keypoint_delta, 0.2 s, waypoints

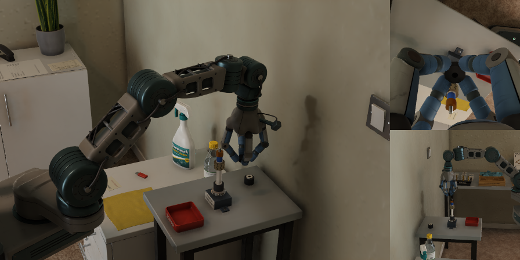R 146 822 1368, -1 100 0, -100 -1 -9, 23, tips 0 -21 156, 21 0 156, 0 21 156, -21 0 157. Base. Camera 1028, 0 47 88, 100 -1 0

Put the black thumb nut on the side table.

R507550493487500498516500501t500508496i487497494m502487493r516497492 B500500500
